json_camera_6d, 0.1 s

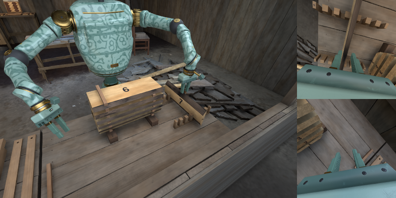R -372 144 620, 46 83 31, 1 34 -94, 38. L 230 -55 912, -4 79 61, -87 27 -41, 28. Base. Camera 671, 3 -79 -61
{"right": {"position": [-0.372, 0.144, 0.620], "rotation": [0.885, -0.439, -0.153, 0.009, 0.344, -0.939], "gripper": 0.038}, "left": {"position": [0.230, -0.055, 0.912], "rotation": [0.495, 0.545, -0.677, -0.868, 0.273, -0.415], "gripper": 0.028}, "base": [0.000, 0.000, 0.000]}

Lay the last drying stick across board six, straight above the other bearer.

{"right": {"position": [-0.396, 0.186, 0.616], "rotation": [0.832, -0.327, -0.448, -0.326, 0.363, -0.873], "gripper": 0.038}, "left": {"position": [0.230, -0.055, 0.912], "rotation": [0.495, 0.543, -0.678, -0.868, 0.274, -0.414], "gripper": 0.028}, "base": [0.000, 0.000, 0.000]}
